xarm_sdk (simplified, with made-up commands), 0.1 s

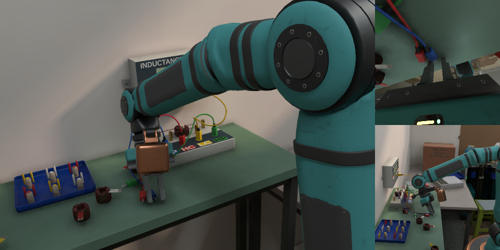R 570 -14 17, -39 17 -91, -41 -91 0, 19. Camera -65 363 488, 74 -56 -37, -63 -78 -6
arm.set_servo_cartesian([570.3, -14.1, 17.2, -179.9, 25.1, -23.8])
arm.set_gripper_position(150)

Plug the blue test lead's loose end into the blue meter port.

arm.set_servo_cartesian([570.3, -14.2, 16.7, -179.9, 25.0, -23.9])
arm.set_gripper_position(3)
